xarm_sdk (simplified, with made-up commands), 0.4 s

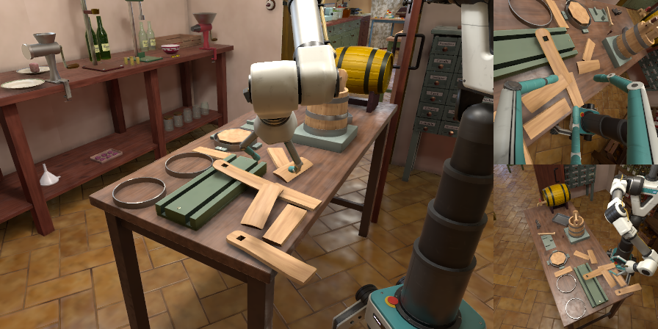R 497 -97 167, -28 -63 -72, -96 23 18, 84, tips 0 -48 200, 42 24 200, -42 24 200. Base. Camera 767 610 517, -24 -86 -45, -96 27 0
arm.set_servo_cartesian([496.8, -97.3, 166.5, 166.1, -42.0, -94.1])
arm.set_gripper_position(406)
arm.move_thumb(0.0, -47.7, 199.8)
arm.move_index(42.1, 24.2, 199.8)
arm.move_middle(-41.9, 24.2, 199.8)
base.move(0.0, 0.0, 0.0)

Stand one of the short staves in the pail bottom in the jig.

arm.set_servo_cartesian([521.8, -14.7, 77.3, 163.7, -34.2, -100.2])
arm.set_gripper_position(348)
arm.move_thumb(0.0, -43.7, 199.8)
arm.move_index(37.3, 21.3, 199.9)
arm.move_middle(-37.1, 21.3, 199.9)
